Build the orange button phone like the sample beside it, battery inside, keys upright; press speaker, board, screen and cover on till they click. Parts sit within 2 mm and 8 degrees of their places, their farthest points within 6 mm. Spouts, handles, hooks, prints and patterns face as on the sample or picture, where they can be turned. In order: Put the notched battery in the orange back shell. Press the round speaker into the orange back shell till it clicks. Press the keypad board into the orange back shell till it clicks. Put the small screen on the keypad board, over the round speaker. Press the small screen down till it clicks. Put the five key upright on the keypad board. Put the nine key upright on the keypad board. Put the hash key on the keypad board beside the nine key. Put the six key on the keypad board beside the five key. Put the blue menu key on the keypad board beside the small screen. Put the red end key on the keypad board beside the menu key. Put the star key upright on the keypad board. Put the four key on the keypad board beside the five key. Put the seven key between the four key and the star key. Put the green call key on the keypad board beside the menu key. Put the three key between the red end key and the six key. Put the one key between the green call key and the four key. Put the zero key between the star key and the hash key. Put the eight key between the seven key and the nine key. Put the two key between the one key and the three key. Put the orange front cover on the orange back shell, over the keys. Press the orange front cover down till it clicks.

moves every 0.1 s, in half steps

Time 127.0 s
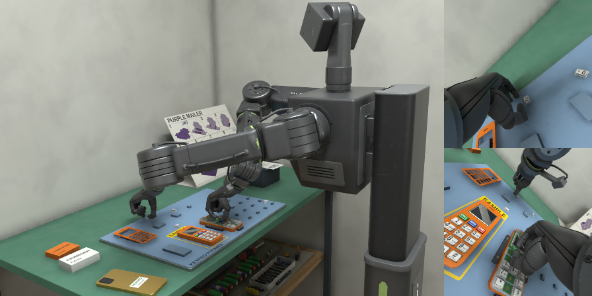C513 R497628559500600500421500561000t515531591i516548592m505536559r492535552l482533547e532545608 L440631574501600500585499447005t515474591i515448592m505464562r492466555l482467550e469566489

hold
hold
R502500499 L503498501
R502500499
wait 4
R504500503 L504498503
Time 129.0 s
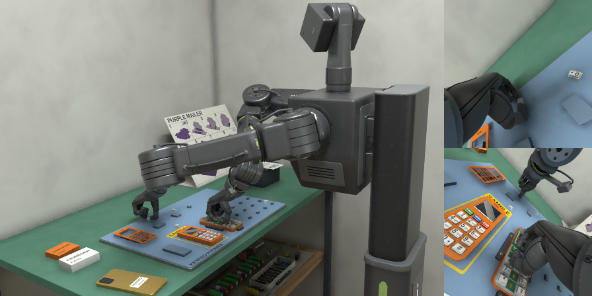C513 R497631559500600500418500557000t515531591i516548592m505536559r492535552l482533547e532548609 L441633576500600500585500447005t515474591i515448592m505464562r492466555l482467550e469567491

L503498501
Rt500501499m500500499 Lt500497500i500503500
Ri500499500 Lt500495500i500506500
Rt500499500i500501500m500500501
Rt500498500i500502500m500500501 Lt500499500
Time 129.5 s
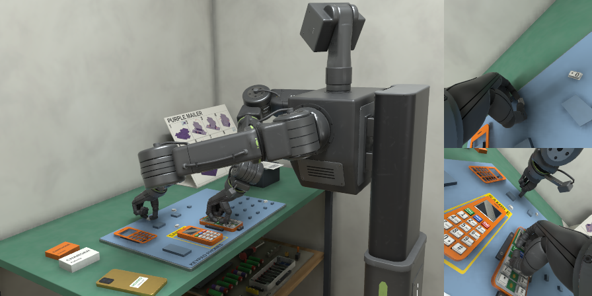C513 R497631559500600500418500557000t515531590i516548592m505536559r492535552l482533547e532548609 L441633576500600500585500447002t514472592i515451593m505464562r492466555l482467550e469566491

Rt500497500i500503500 Lt501499498i501503498m500500499l500500499
Rt500497500i499503500m500500501r500500501l500500501 Lm500500498r500500498
Rm500500502r500500502 Lt500498498m500500498l500500498
Rm500500502 Lm500500498
Ri500501500l500500501 Li500501499m500500498r500499498l500499498
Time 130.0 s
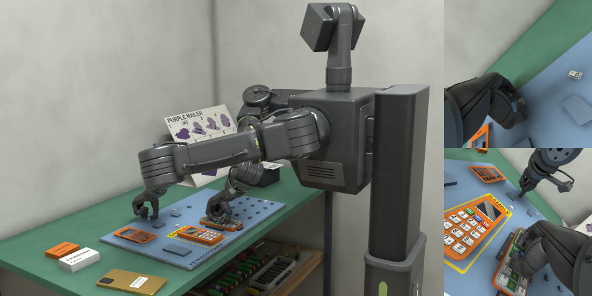C513 R497631559500600500418500557004t515527590i515551592m505536561r492534554l482533548e532548609 L441633576500600500585500447002t515472591i516451592m505464560r492466553l482467548e469567491

Rr500499501l500500502
Ri500501500
Ri500501500
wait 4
R503490501 L502490499
R504482505500498500500t500499500i499502500 L506480499500502500500
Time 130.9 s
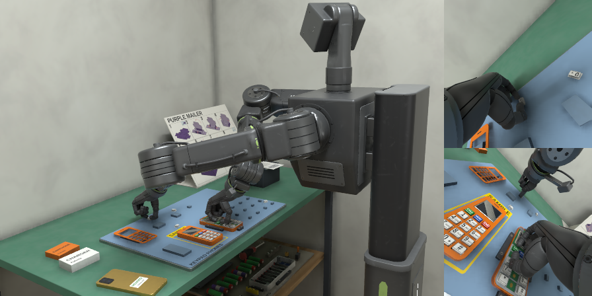C513 R497631559500600500418500557004t515527590i515552591m505536561r492534555l482533550e532548609 L441633576500600500585500447002t514472590i515451592m505464559r492465552l482466547e469566491

R516474521498486496500 L522466496500514500500
R531474543494470492500i500501500m500500501 L545458492500530500500
R554474576493446486500i500499500r500500501e571458619 L576462488500552500500
R573476603493426481500i500499500e607452647 L603470485500572500500
R587480623496412482500e636444653 L623480480500586500500
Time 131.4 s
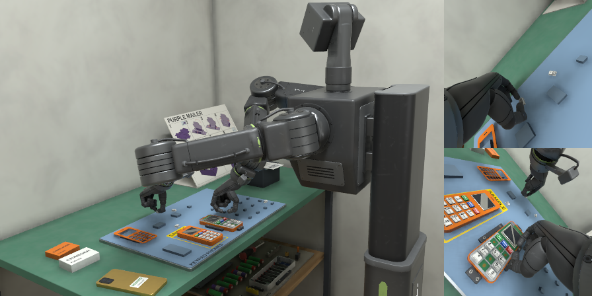C513 R504626569507600498406508535006t515526590i515553592m505536562r492534555l482533550e542541625 L451626574500600500570500428002t514472590i515451592m505464559r492465552l482466547e468563484

R597484631498404486500e664452646 L635486476500596500500
R603492635497400495500e700480643 L641490476500600500500
R603502635497398504500e720502624 L645496474499600498500
R600510628494404511500e715512591 L643500475499600498500
R592518616491414518500e685500555 L639506477501598497500
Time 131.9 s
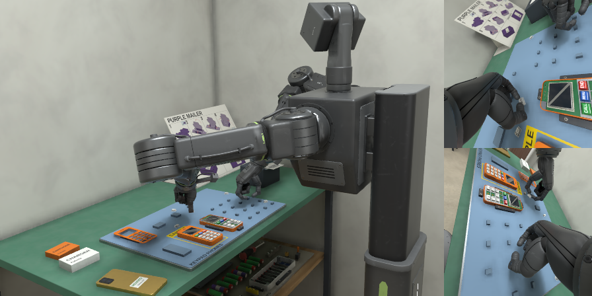C513 R525625596511599503406512468006t515526590i515553592m505536562r492534556l482533550e581537652 L478625569499600500509500400002t514472590i515451592m505464559r492465552l482466547e469558475

R571526595489430519500e640510529 L630510476501594497500
R551534571491448518500e596520517 L620512477501586497500
R528530546494470511500e557532509 L599514480499572498500
R514522524499484507500e529524506 L577514486499554498500
Re512516503 L549514490499534498500
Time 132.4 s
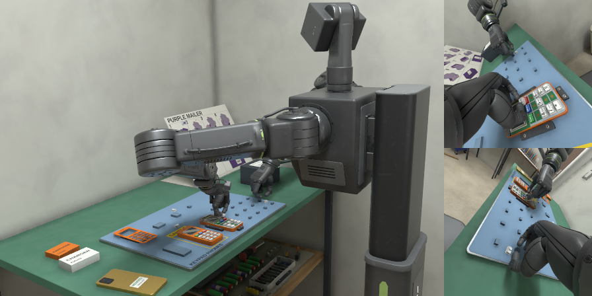C513 R535631610500600499422500437006t515526590i515553592m505536562r492534556l482533550e602541656 L501627565499600500455500411002t514472590i515451592m505464559r492465552l482466547e468556479

R503506501 L526512494
Lt501497499i500502499
hold
hold
hold
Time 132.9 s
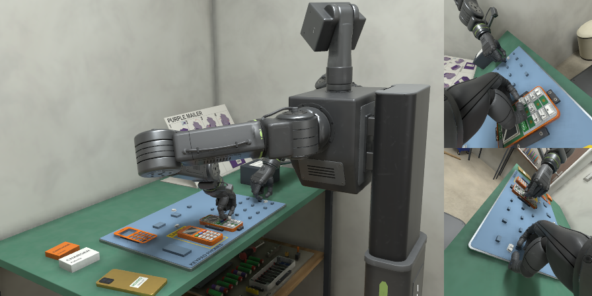C513 R535631610500600500423500436006t515526590i515553592m505536562r492534556l482533550e602542656 L504629564500600500448500414002t515472590i515451592m505464559r492465552l482466547e468557481

hold
hold
R500498496 L501500497
L500500496
hold
hold
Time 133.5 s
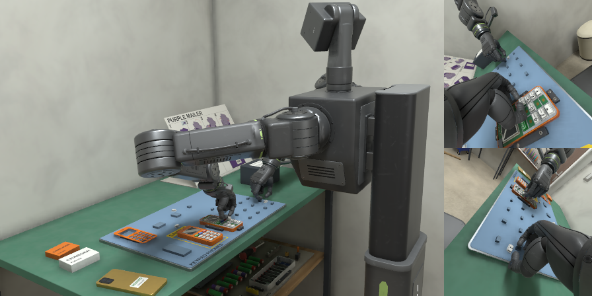C513 R535631610500600500423500436006t515526590i515553592m505536562r492534556l482533550e602542656 L504629564500600500448500414002t515472590i515451592m505464559r492465552l482466547e468557480

hold
hold
R505504491 L501504502
R509508487e508518503 L499508503
R509510487e508522503 L499510503
R507508492e510522502 L500508500
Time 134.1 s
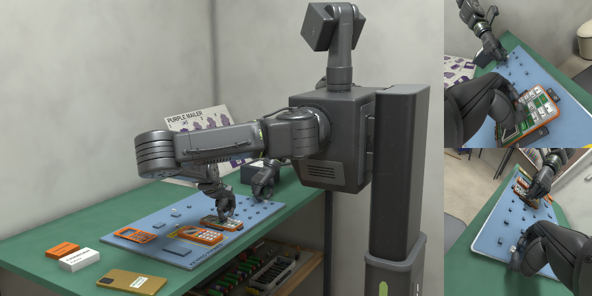C513 R535632609500600500423500436006t515526590i515553592m505536562r492534556l482533550e603544656 L503630565500600500449500414002t515472590i515451592m505464559r492465552l482466547e468557481

L502506499
R503502496
hold
Rt500502500i500497500 Lt500498499
Rt500504500i501495500 Lt500499500i500501500
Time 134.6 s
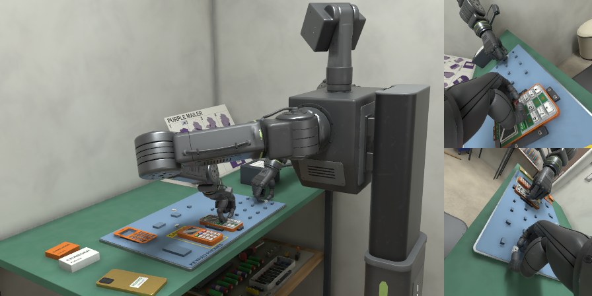C513 R536633608500600500423500436005t515526590i515552592m505536562r492534556l482533550e604546656 L503631565500600500448500414002t515472590i515451592m505464559r492465552l482466547e468558481

Rt500504500 Lt500501500i500499500
Rt500503500i501495500 Lt500502500i500498500
Rt500500499i500498499 Lt500503500i500497500
Rm500500498r500500498l501500499 Lt500501500m500500501r500500501l500500501
Rt501501498l501500498 Lm500500502r500500502
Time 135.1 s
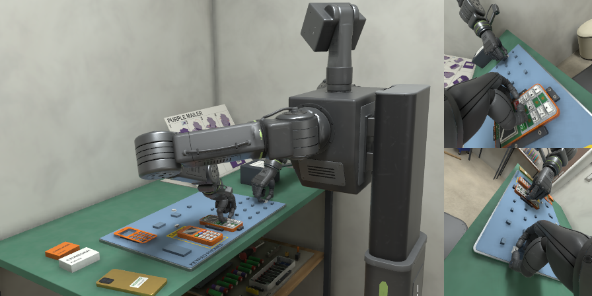C513 R536633608500600500423500436003t514527591i515549592m505536562r492534555l482533549e604546656 L503631565500600500448500414005t515474590i515448592m505464559r492465552l482466547e468558481

Rt500503499i500498499m500500498r500500498 Lm500500503l500501502
Rm500500498r499500498 Ll501501502
Lr500500502l500500501
Ll500500501
Lm500500501l500500501
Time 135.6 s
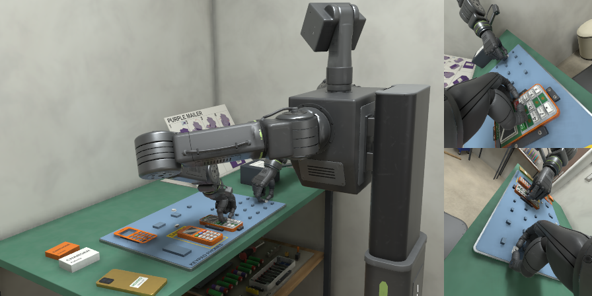C513 R536633608500600500423500436002t514528591i515549592m505536559r491533553l482533548e604546656 L503631565500600500448500414005t515474590i515448592m505464562r492466555l482467549e468558481

Lr500501501
R501494497 L502494499
R501486497e506502499 L502486499
R495472485507498501500e507506501 L488478508500498500500t500499499i500501499
R483458464522496505500e489518501 L464474521500492500500t500498499i500503499m500499499r500500498l500500499
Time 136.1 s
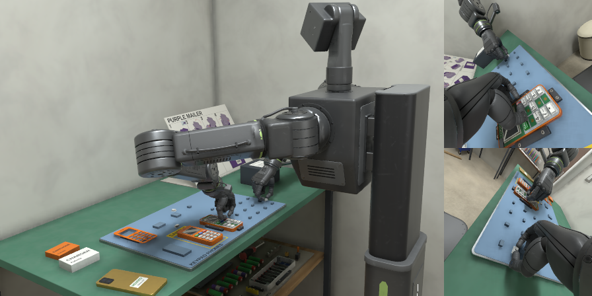C513 R536631607500600502424501435002t514528591i515549592m505536559r491533553l482533548e605546656 L502629565500600500449500414005t515473590i515448591m505464562r492466556l482467550e468557481

R463454436543492511500e442534499 L431474541500482500500t500499500i500501500m500499500r499500500l501500500
R440458405561488518500 L397476564500474500500t500499500i500502500m500500499r500500499l500500499
R420464381562488524500 L373482577500468500500t500499500m500500498r500499498l500499498
R407472363551486524500 L361490585501466502500t500499500i500500501m500500501r500500501l500500501e495502560
R401482354526484517500 L357498587503464501500t500499500i500502500m500500501r500500501l500500501e497512570
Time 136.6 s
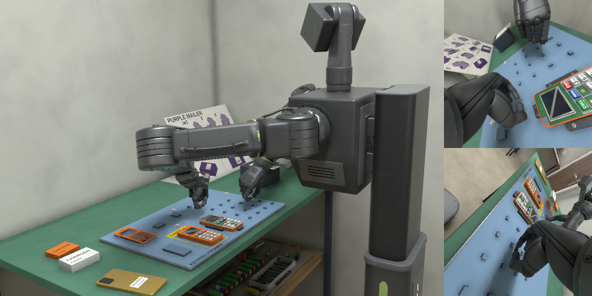C513 R523624591490593535428518433002t514528591i515549592m505536559r491533553l482533548e579553652 L483625578501600499464499407002t515472590i515450592m505464561r492466554l482467549e467556488

R402494354497482504500 L357506587501464502500i500499500m500500502e501518581
R408508362471482489500 L372516580501466502500
R414518374450482477500 L396530566502472504500i500499500
R425522396442484474500 L429534547502480504500
R438522421445488477500 L461528525
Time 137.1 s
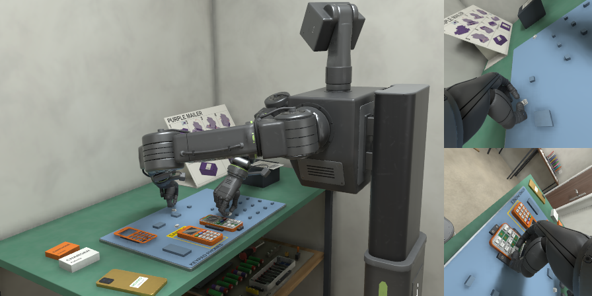C513 R503626562495599515439509421002t514528591i515549592m505536559r491533553l482533548e554557638 L458630594501600500485500401002t515471590i515449592m505464562r492466555l482467550e468561502

R456518448457494485500
R474514473
R489510490
L503500501
hold
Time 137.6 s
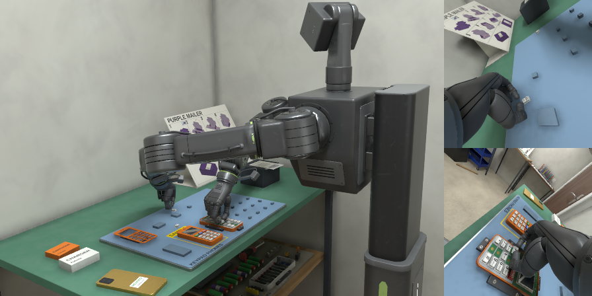C513 R499629557500600500440500420002t514528591i515549592m505536559r491533553l482533548e551561635 L457631594500600500486500401002t515471590i515449592m505464562r492466555l482467550e469563504

hold
hold
hold
Rt501503499m500500499r500501499l500500499
hold
hold
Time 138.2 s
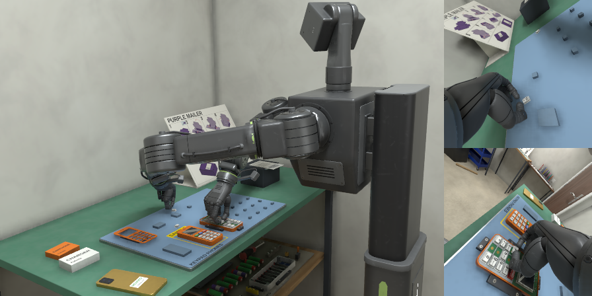C513 R499629557500600500440500420002t515528591i515549592m505536558r491534552l482533547e551561635 L457631595500600500486500401002t515471590i515449592m505464562r492466555l482467550e469563504

R504498500 L504498500
hold
hold
hold
R502504499499496498500 L510502498
R502508499499492498500 L516506497
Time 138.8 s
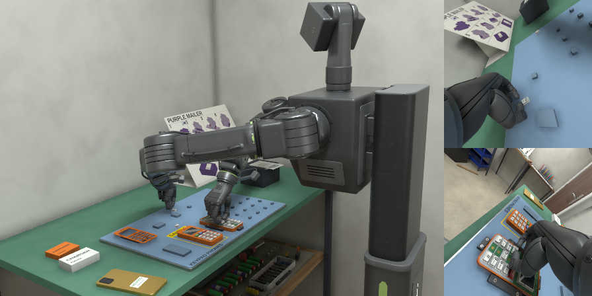C513 R499629557500600500441500419002t515528591i515549592m505536558r491534552l482533547e551561635 L458632595500600500486500401002t515471590i515449592m505464562r492466555l482467550e469563504

R502510499 L516508497
R502508499 L510508498
R502506499
L504502500
hold
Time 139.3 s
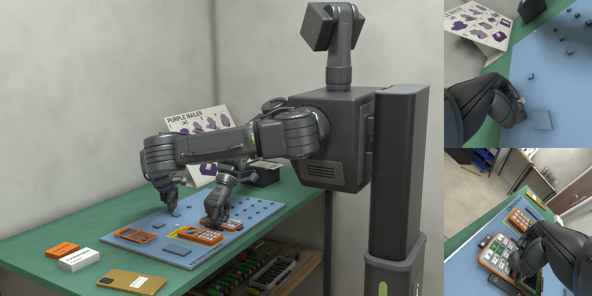C513 R499631557501600500443500418002t515528591i515549592m505536558r491534552l482533547e551562634 L459633594500600500486500401002t515471590i515449592m505464562r492466555l482467550e469563504

Rt500502499 Lt500498501i500503500
Rt500501500i500499500 Lt500496500i501505500
Rt500499500i500501500 Lt500496500
Rt500498500i500502500 Lt500496500i501505500
Rt500497500i500503500 Lt500499499i500502498
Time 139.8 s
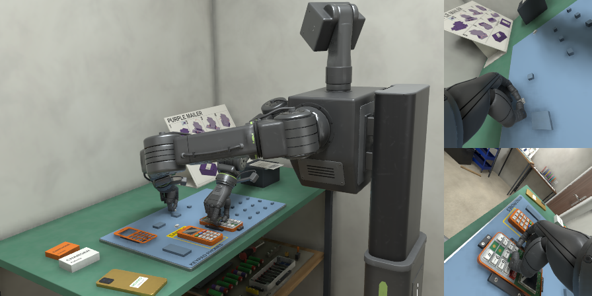C513 R499631557501600500443500418004t515527591i515550592m505536558r491534552l482533547e551562634 L459633594500600500486500401000t515469591i516453593m505464562r492466555l482467550e469563504

Rt500499500i500503500m500500502r500500501l500500501 Li500502498m500500498r500500498l500500499
Rm500500503r500500502 Lm500500497l500500498
Rm500500503l500499502 Lr500500498
Rm500500502r500500502l500500501 Lm500500498r500499498l501499498
Rm500500502r500500502l501500501
Rl501500501
hold
Rl500500501
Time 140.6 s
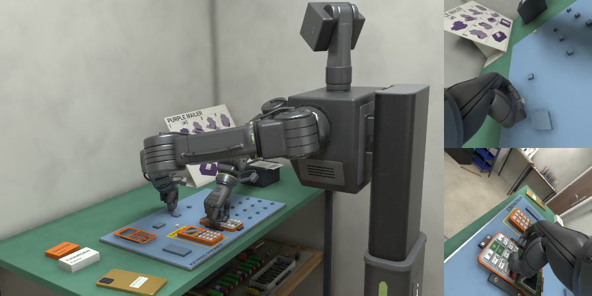C513 R499631557501600500443500418006t515526591i515553592m505536562r492534555l482533549e551562634 L459633594500600500486500401000t515470591i516453592m505463559r492465552l482466547e469563504

R504494498 L504494498
R504486498 L504486498
R503480507500508500500t500501499i500498499e503482505 L502482499
R504476522500522500500t500502499i500497499m500500498r500500499l500500499
R506480546500542500500t500500499i500499499m500501500r500499500l501500500
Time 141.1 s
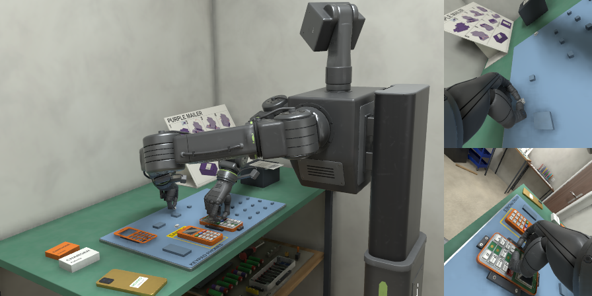C513 R499628559501600499438500422004t515527590i515551591m505536561r492534555l482533549e551560635 L459631594500600500486500401000t515470591i516453592m505463559r492465552l483466547e469562503

R508482569500564500500t500502499i500498499m500500499r500500499l500500499
R509486589500582500500m500500498r500500498l500500499
R509488600500594500500i500499500l500500498
R510488606501600502500t500501500m500500498r500500498l500501498 L511490495500510500500
R509490608501602502500t500499501m500500502r500500502l501500502 L524474484500524500500
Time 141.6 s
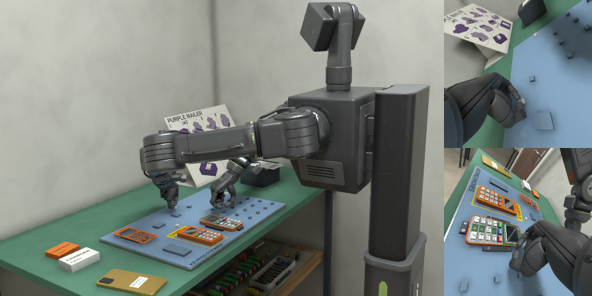C513 R501625577501600499405501469002t515528589i515550591m505536559r492534553l482533547e565565644 L460630594500600500483500401000t515470591i516453592m505463559r492465552l483466547e469562503

R510492610501604502500t500501500i500499500m500500501r500500501l501500501e550524523 L543466469500544500500e497496475
R510494610503604501500t500500501i500500501m500500503r500500502l500500502e536514516 L562468453500566500500e498502468
R512496609503606501500r500500501l500500501e517486512 L580478440500584500500t501497499m500500499e499508470
R509498608502604499500e497456508 L590484433499596498500e501514475
R509500608502604499500e481432502 L597488428499604498500e501512484
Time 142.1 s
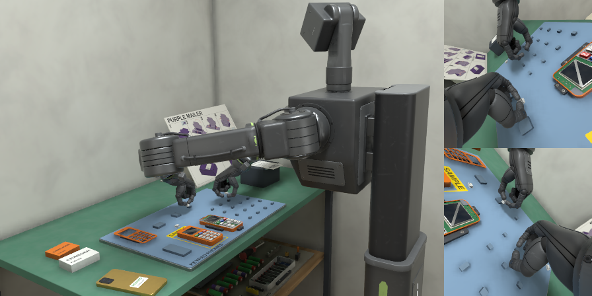C513 R503625599500600498408501540002t515528590i515550592m505536562r492534555l482533550e572566648 L473625584499600500438499421000t515470591i516453592m505463558r492465552l483466547e468562497

R509504608502604499500e469416495 L600490426499608498500e501510493
R510504610502604499500e457402485 L600494426501608497500e501508502
R511506612504606498500e451400476 L600498426499608498500e501504511
R509506608504602498500e453412471 L600502426499608498500e499486527
R508508602504596498500e458434471 L600506426499610498500e496456539
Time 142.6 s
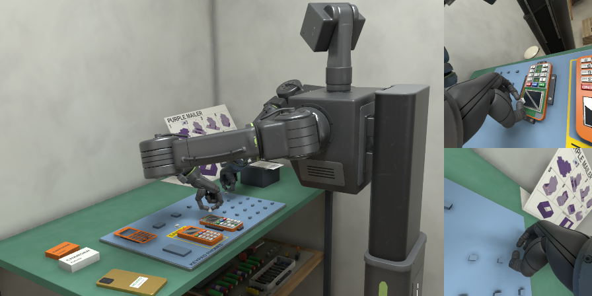C513 R505627621500600499458501591002t515528591i515550592m505536562r492534555l482533550e565548646 L492625569499600501401499484000t515470591i516453592m505463558r492465552l483466547e468563496

R508512587504582498500e463456473 L597510428497606499500e497438555
R508522569502566499500e467476476 L591512431497598499500e499438558
R506526546502544499500e469486477 L578512441497584499500e503448558
R503520525e475492481 L561512451497566499500e504464551
R502512510502510499500e482494486 L542512467497544499500e506482537
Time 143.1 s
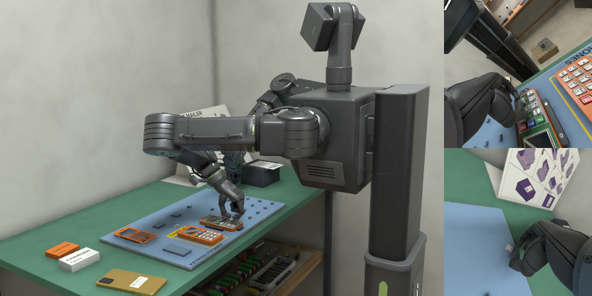C513 R506631632500600499493501600002t515528591i515550592m505536562r492534555l482533550e559542642 L508627557500600501410499544000t515470591i516453592m505463558r492465552l483466547e468552506

R501506502e489496492 L524512480497524499500e504496522
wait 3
R502498499
hold
hold
R495502498 L502504499501502502500
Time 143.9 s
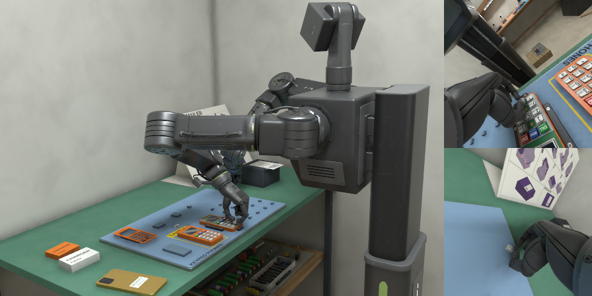C513 R506631633500600500494500600002t515528591i515550592m505536562r492534555l482533550e558541641 L510629556500600500413500550000t515470591i516453592m505463558r492465552l483466547e469551509

R488508499 L502508499
R488510499 L502510499
R495508498 L502510499
R499504498
hold
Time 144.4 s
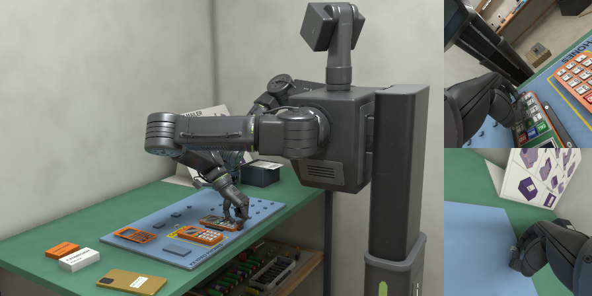C513 R504633633500600500494500600002t515528591i515550592m505536562r492534555l482533550e557543640 L510630556500600500414500551000t515470591i516453592m505463558r492465552l483466547e469552510

hold
Rt500503500i500497500 Lt500498499i500501500
Rt500505500i501495500 Lt500499500
Ri501495500 Lt500501500i500499500
Rt500501500 Lt500502500
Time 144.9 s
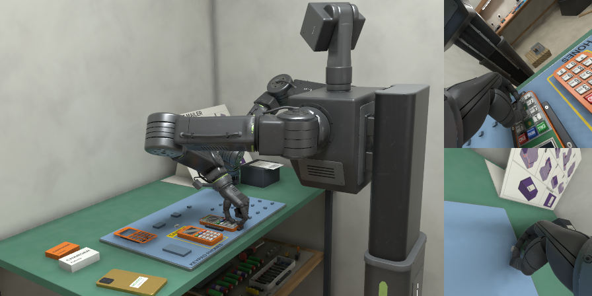C513 R504633633500600500494500600000t515531591i516548593m505536562r492534555l482533550e557543640 L510631556499600500414500550000t515470591i516453592m505463558r492465552l483466547e469552510

Rt500501498i500497498m500500499r500500499l500500499 Lt500503500i500497500
R502500499m500500498r500500498l500500498 Li499496500m500500502r500500501l500500501
Ri500498498 Lm500500503r500500502
Ri500499499m500500498r500500498 Lm500500503r500501502l500501502
Lr500500502l500501502
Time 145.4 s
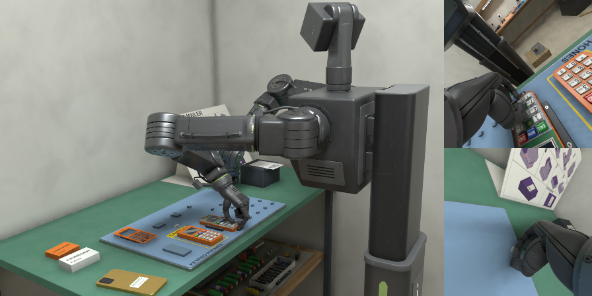C513 R504633633500600500494500600000t514530590i515547592m506536561r492534553l482533548e557543640 L510631556499600500414500550004t515472591i515448592m505464561r492466554l482466548e469552510

Lm500500502r500500501
Rt501503499m500500498r500501499l501501499 Lr500500501
hold
hold
R502490499 L501490497
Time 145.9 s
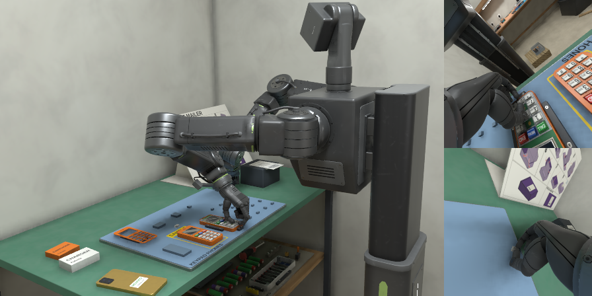C513 R504633633500600500494500600000t515530590i515547592m506536558r492535552l482534547e557543640 L510631556499600500414500550004t515473591i515448592m505464562r492466555l482467550e469552510

R501480497500496500500 L497482499502496499500t500501500i500499500
R502470490496484502500 L477476502502480499500
R503466479494468501500 L450476506500460500500
R504468463488446497500e529466515 L415478511500432500500e493490437
R503472450484426494500e534468517 L386482516500410500500e490492427
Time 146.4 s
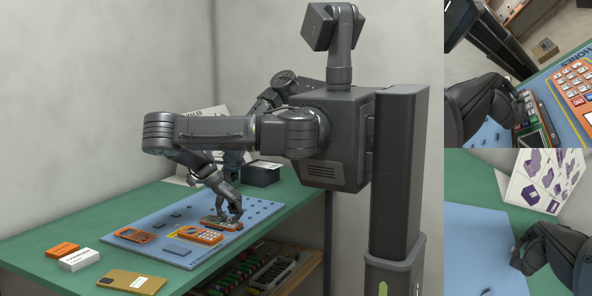C513 R504628630500600497479503598000t515530590i515547592m506536558r492535552l482534547e560539642 L503627557500600500406500534005t515473591i515447592m505464562r492466555l482467550e468551503

R502480439482410491500e543488526 L369488517500396500500e495496423
R502484435482402491500e551514533 L361494519500390500500e498504430
R503486432484398490500e545522530 L358502518500388500500e501508440
R503488432488396488500e539524526 L363510518500390500500e502512453
R503488430490394487500e519514513 L383522515501406502500e498516468
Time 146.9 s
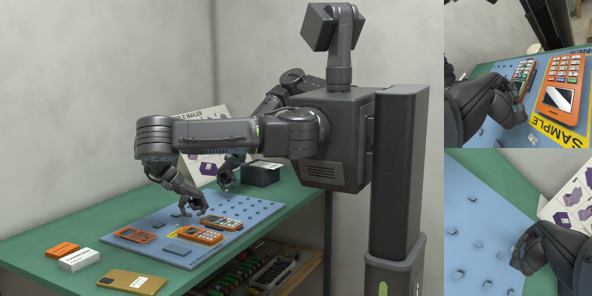C513 R505625617513599490424517563000t515530590i515547592m506536558r492535552l482534547e569539647 L476626561501600500408500460005t515473591i515447592m505464562r492466555l482467550e467551490

R502490428491394486500 L409532509501426502500e500520487
R503492426494394487500 L443530507501454502500e501518493
R503492426497394488500 L473522504
R504494425498394492500
R505494427499394494500
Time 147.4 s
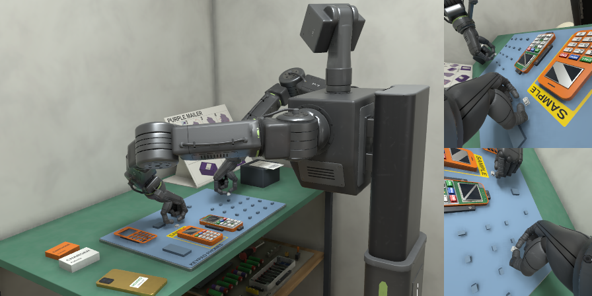C513 R505624603526596502404526496000t515530590i515547592m506536558r492535552l482534547e567537645 L464631563501600500426500432005t515473591i515447592m505464562r492466555l482467550e467554488

R505496427498396496500
R505498427499396498500e460504477
R507500426498396501500e460510477
R509502425495394503500t500502500i501497499e465522481
R510504427493394503500
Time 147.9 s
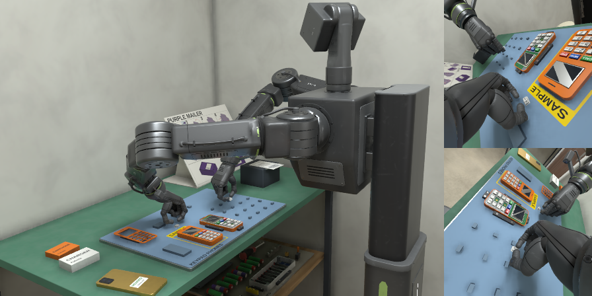C513 R506623589520596519432527432000t515530590i515547592m506536558r492535552l482534547e560538641 L464631563500600500426500432005t515473591i515447592m505464562r492466555l482467550e467553488

R508504428491394504500
R509504430487394506500
R510506431485394505500
R510506431481394502500e461562470
R508508432480394500500
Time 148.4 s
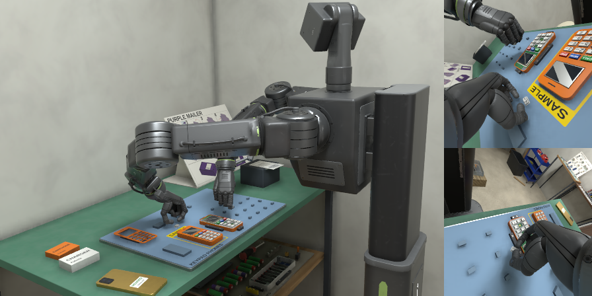C513 R506625574502598519495519402000t515530591i516547592m506536558r492535552l482534547e553549637 L464631563500600500426500432005t515473591i515447592m505464562r492466555l482467550e467553488

R508508432480394496500
R508510432480396494500e445552435
R506510438481402491500e443540425
R506512442482410491500e440526415
R504510452487428491500e451508424
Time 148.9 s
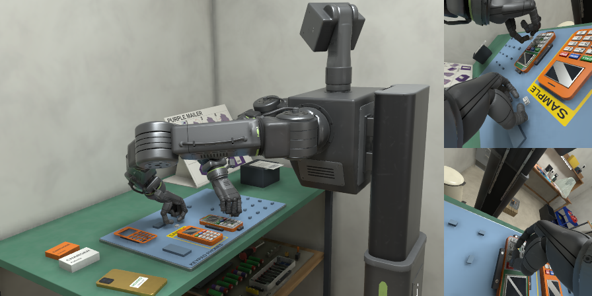C513 R507627561498600505561505421000t515530591i516547592m506536558r492535552l482534547e541559624 L464631563500600500426500432005t515473591i515447592m505464562r492466555l482467550e467553488

R504510465490446494500e457496432
R503508479494468496500e472488454
R503508492497484499500e482488471
hold
R503502501
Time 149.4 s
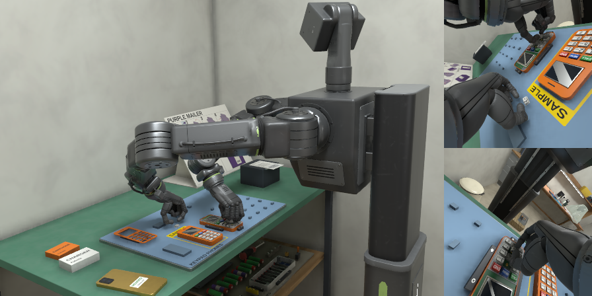C513 R507629556500600500579500438000t515530591i516547592m506536558r492535552l482534547e536557615 L464631563500600500426500432005t515473591i515447592m505464562r492466555l482467550e467553488

hold
hold
R502502499504508498500 L508504494
R502504499507514497500 L512508488
R502506499507514497500 L513510490
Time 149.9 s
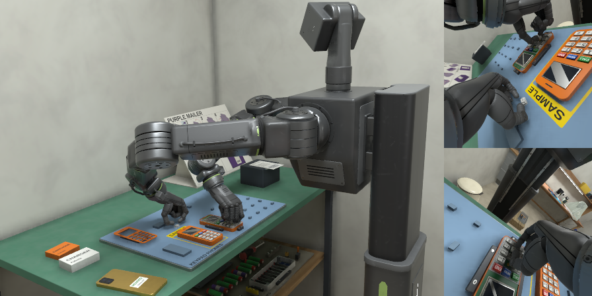C513 R507629556501600501577500436000t515530591i516547592m506536558r492535552l482534547e536557615 L464632562500600500426500432005t515473591i515447592m505464562r492466555l482467550e467554487

R502506499 L508508494
hold
hold
hold
Rt500501499i500499499 Lt500495500i501505500
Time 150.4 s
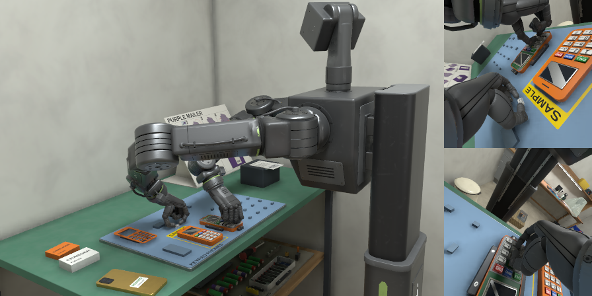C513 R507630556502600503574501433000t515530591i516547592m506536558r492535552l482534547e535557615 L465633562500600500426500432005t515473591i515447592m505464562r492466555l482467550e467554487

Rt500500499i500500501
Rt500499500i500501500 Li501506500
Rt500498500i500502500 Lt500500499i500502499
Rt500497500i500503500 Lt500499498i500503498m500500498r500500499l500500499
Rt500496500i500504500 Li500502498r500500498l500500498
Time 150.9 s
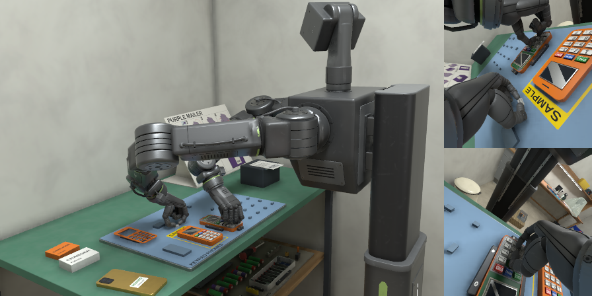C513 R507630556502600503574501433002t515528591i516548592m506536558r492535552l482534547e535557615 L465633562500600500426500432002t515472591i515451592m505464562r492466555l482467549e467554487

Rt500498500i499504500 Lt500497499i500502499m500500497
Ri499504500 Lr499500498
hold
R503498501i500501501
Ri500500501
Ri500499501
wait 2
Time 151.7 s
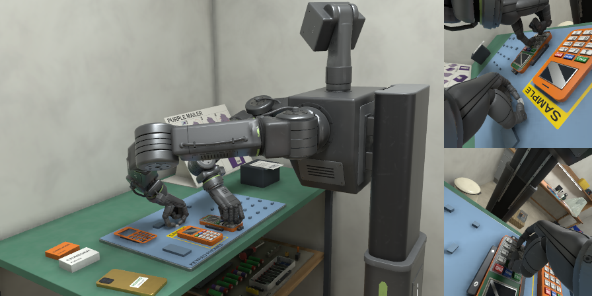C513 R507630556502600503574501433005t515526591i515551592m506536558r492535552l482534547e535557615 L465633562500600500426500432002t514472591i515451592m505464559r491466553l482467548e467554487

hold
Ri501500500
R503494501 L503494501
R503486501 L503486501
R504480505497506508500t500497500i499504500m500500502r500500501l500500501 L502482499
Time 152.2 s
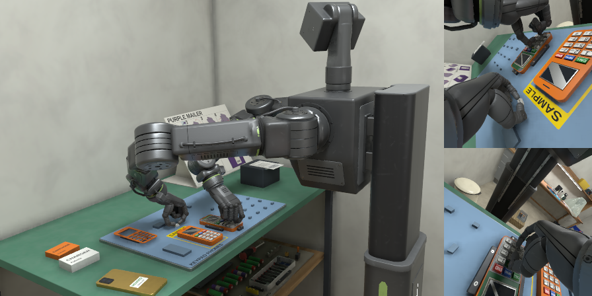C513 R507629556502600503574501433005t515526591i516551592m506536558r492535552l482534547e535557615 L465632562500600500426500432002t514472591i515450592m505464559r491466553l482467548e467554486

R509480514494514520500m500500503r500500502
R515482528490526540500t500498500m500500503l500499502
R522482543489540561500m500500502r500500502l500499502e578442609
R526480550488548570500e588422607
R527478547492550568500m500500501l500500501e579404578
